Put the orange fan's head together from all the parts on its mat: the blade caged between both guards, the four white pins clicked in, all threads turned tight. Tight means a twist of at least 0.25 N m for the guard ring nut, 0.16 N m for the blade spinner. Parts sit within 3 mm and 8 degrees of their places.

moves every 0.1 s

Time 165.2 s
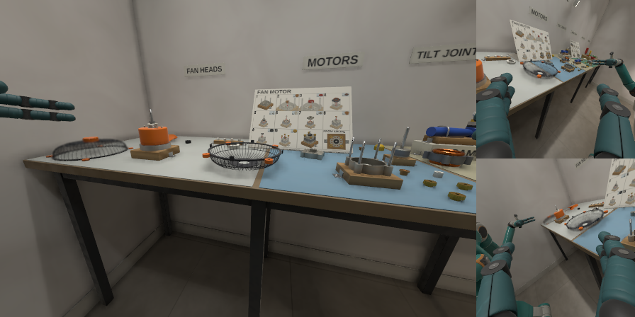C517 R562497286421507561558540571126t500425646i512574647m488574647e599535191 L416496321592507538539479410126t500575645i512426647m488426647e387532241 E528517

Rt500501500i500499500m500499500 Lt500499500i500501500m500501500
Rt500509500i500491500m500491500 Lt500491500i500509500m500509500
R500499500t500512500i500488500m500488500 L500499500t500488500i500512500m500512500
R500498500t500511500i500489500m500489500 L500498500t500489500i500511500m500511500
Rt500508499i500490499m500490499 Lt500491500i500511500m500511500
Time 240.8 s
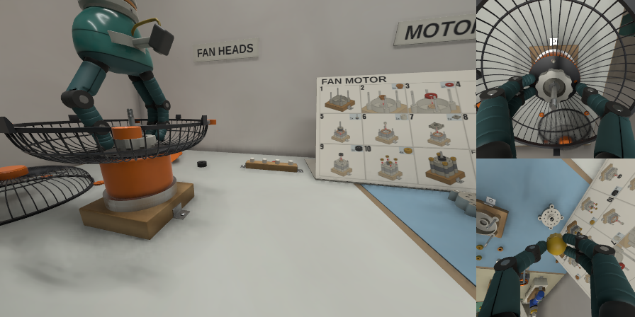C516 R601489303513595528468477592023t500479645i512519646m488520646e634455227 L459507313500600500478500402063t500541646i512461647m488460647e387466299 E515516

L501500500500448500500
L501500500500448500500
L501500500500447500500
L500500500500448500500e498492498
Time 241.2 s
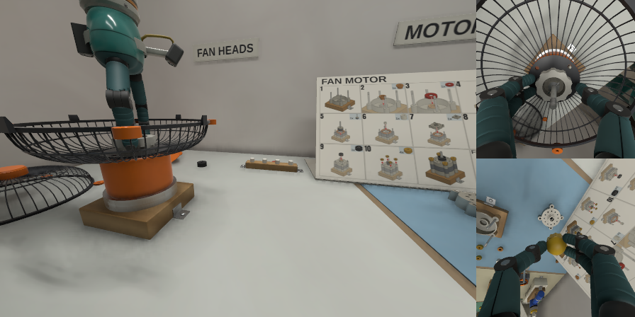C516 R601489303513595528468477592023t500479645i512519646m488520646e634455227 L459507313500600500552500415063t500541646i512461647m488460647e387464299 E515516

L500500501500448500500
L500500501500448500500
L501500500500447500500
L500500500500448500500
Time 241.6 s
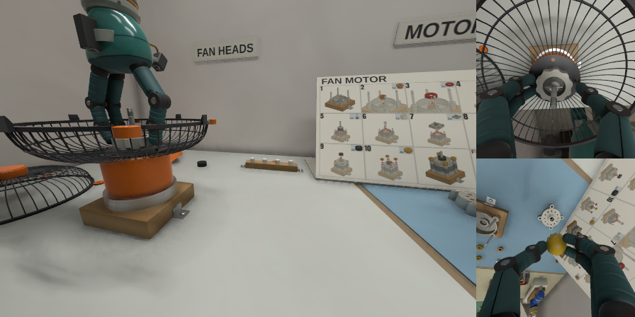C516 R601489303513595528468477592023t500479645i512519646m488520646e634455227 L459506313500600500597500476063t500541646i512461647m488460647e387462299 E515516

L500500500500448500500
L500500501500448500500
L500500501500447500500
L500500500500448500500e498493498
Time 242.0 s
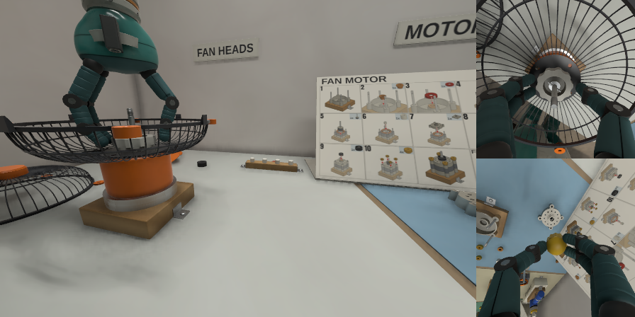C516 R601489303513595528468477592023t500479645i512519646m488520646e634455227 L459506314500600500587500550063t500541646i512461647m488460647e387461299 E515516

L500500500500448500500
L500500500500448500500
L499500501500447500500
L499500501500447500500
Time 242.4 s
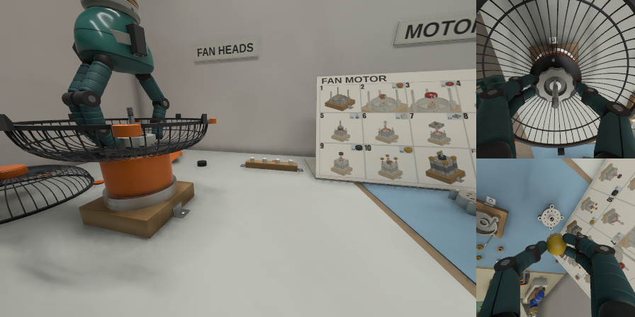C516 R601488303513595528468477592023t500479645i512519646m488520646e634455228 L459506314500600500527500596063t500541646i512461647m488460647e387458298 E515516

L499500500500448500500
L500500500500448500500
L500500500500448500500e500495499
L500500500500451500500
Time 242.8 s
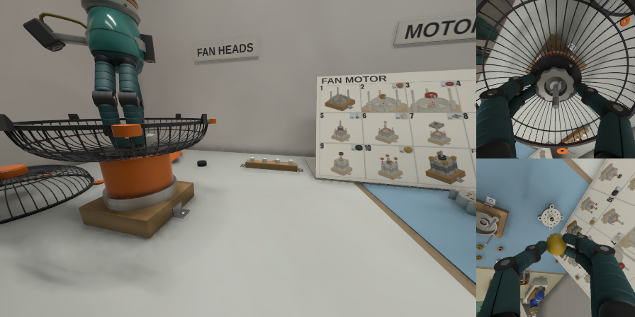C516 R601488303513595528468477592023t500479645i512519646m488520646e634455228 L459506314500600500453500588063t500541646i512461647m488460647e386457298 E515516

L499500500500469500500
L499500500500488500500
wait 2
Lt500496500i500504500m500504500
Lt500495500i500505500m500505500
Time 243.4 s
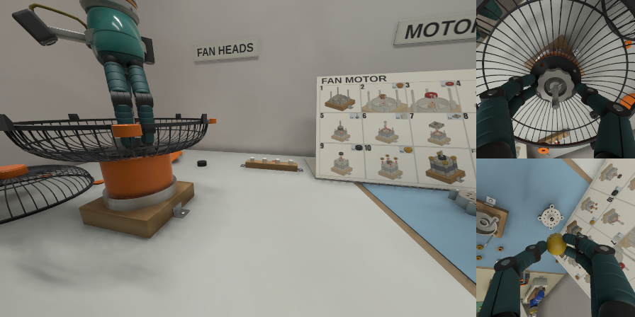C516 R601488303513595528468477592023t500479645i512519646m488520646e634455228 L459506314500600500437500578062t500540646i512461647m488461647e386456297 E515516

Lt500495500i500505500m500505500
L500499500500501500500t500495500i500505500m500505500
Lt500495500i500505500m500505500
Lt500499500i500505500m500505500
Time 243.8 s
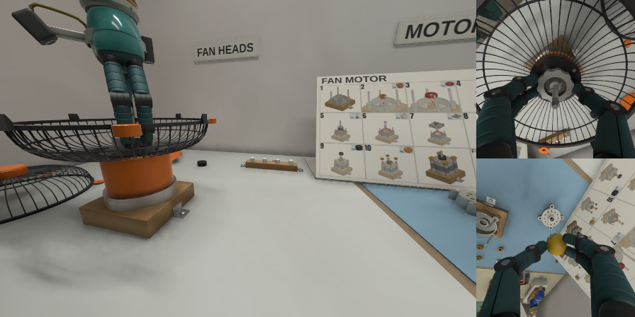C516 R601488303513595528468477592023t500479645i512519646m488520646e634455228 L459506314500600500438500578051t500535646i512467647m488467647e386456297 E515516

Li500501500m500501500
L501500500500504500500t500493499i500504499m500505499
L501500500500521500500t500486497i500509498m500509498
L500501500500540500500t500481495i500513497m500513497
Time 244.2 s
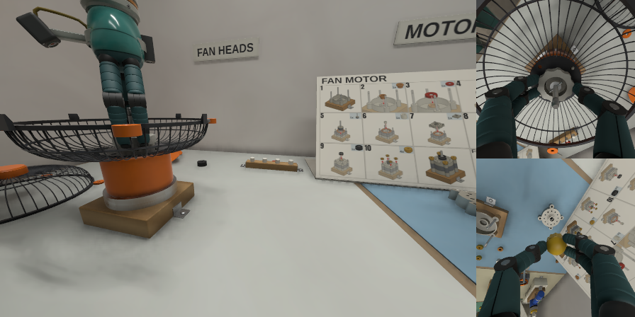C516 R601488303513595528468477592023t500479645i512519646m488520646e634455228 L459506314500600500455500589049t500534646i512468647m488468647e386457297 E515516

L501500500500550500500
L501500500500552500500t500482495i500513497m500513497e501501501
L501500500500553500500
L501500499500553500500
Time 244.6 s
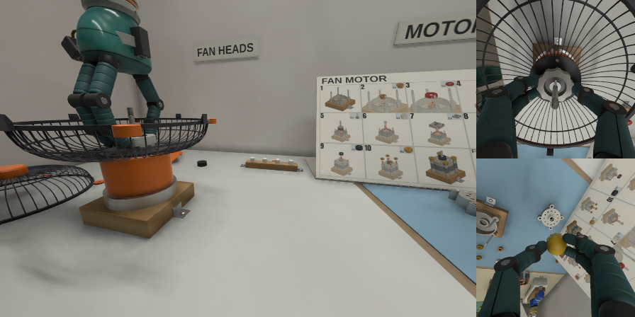C516 R601488303513595528468477592023t500479645i512519646m488520646e634455228 L459506314500600500530500595048t500533645i512468646m488468646e387458298 E515516

L501500499500553500500
L501500499500552500500
L501500499500552500500
L501500499500552500500e499501500
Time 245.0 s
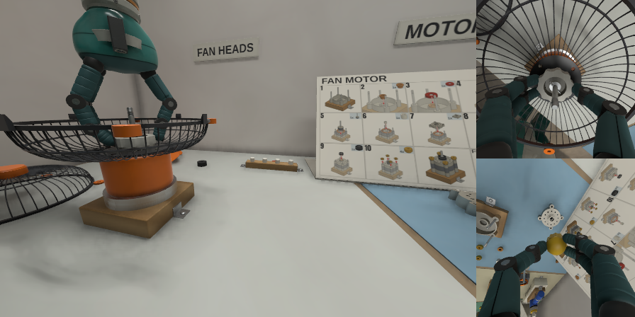C516 R601488303513595528468477592023t500479645i512519646m488520646e634455228 L459506314500600500588500548048t500533645i512468646m488468646e387460299 E515516

L501500499500553500500
L501500499500553500500
L501500499500553499500
L501500499500552499500
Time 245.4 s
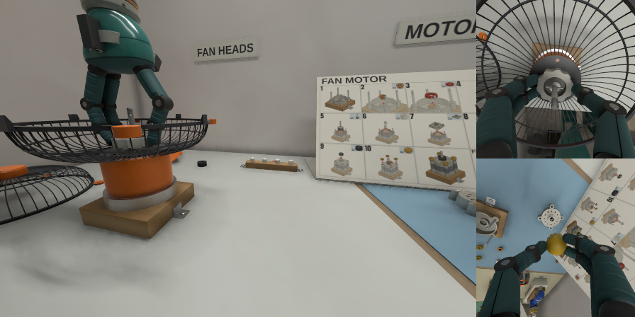C516 R601489303513595528468477592023t500479645i512519646m488520646e634455227 L459507314500600500596500473048t500533645i512468646m488468646e387462299 E515516

L501500499500552500500
L500500499500553500500
L500500499500553500500e498501499
L500500499500553500500
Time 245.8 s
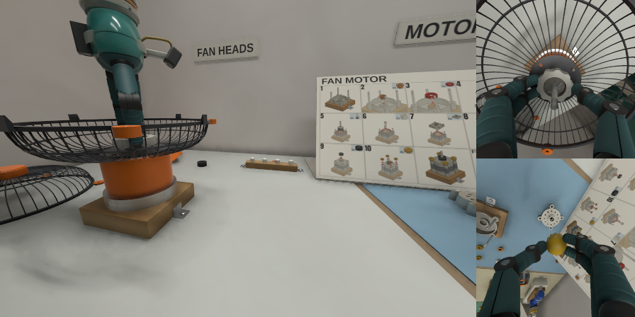C516 R601488303513595528468477592023t500479645i512519646m488520646e634455227 L459507313500600501550500413048t500533645i512468646m488468646e387463299 E515516

L500500499500552500500
L500500499499552500500
L500500499499553500500
L500500499499553500500
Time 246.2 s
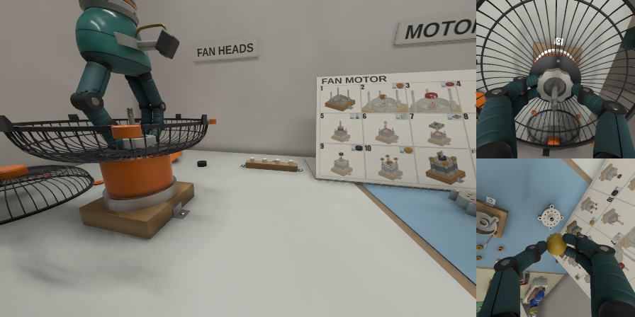C516 R601489303513595528468477592023t500479645i512519646m488520646e634455227 L459507313500600500475500403048t500533645i512468646m488468646e387465299 E515516

L500500499500553500500
L500500499500552500500e502502501
L500500500500552500500
L500500500499549500500
